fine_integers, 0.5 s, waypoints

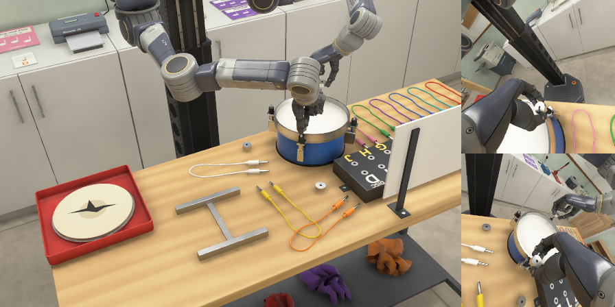R 522 40 153, 1 0 -100, -70 71 -1, 19, tips 14 29 124, 24 63 125, 6 63 125, -10 43 56, -22 42 51. L 367 233 155, 0 0 -100, 87 49 0, 19, tips 15 -29 124, 24 -63 125, 6 -63 125, -10 -42 56, -22 -42 51. Base. Camera 1361 -614 866, -71 37 -60, 50 86 -6
52163,4040,15346,-11939,29002,-72,1933,1407,2881,12378,2442,6319,12543,588,6309,12511,-1042,4297,5577,-2202,4180,5094,36710,23298,15536,-15914,-27070,76,1916,1504,-2897,12397,2417,-6347,12540,574,-6278,12539,-1006,-4224,5603,-2181,-4206,5087,0,0,0

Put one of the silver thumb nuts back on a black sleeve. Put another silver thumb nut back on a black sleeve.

52078,4107,14238,-11944,29003,-77,434,1567,4432,11932,2299,5567,12314,618,5618,12255,-975,4246,5550,-2161,4180,5088,36562,23140,14277,-15915,-27069,81,467,1624,-4596,11896,2271,-5421,12258,547,-5499,12181,-1054,-4177,5656,-2114,-4119,5152,2,4,0
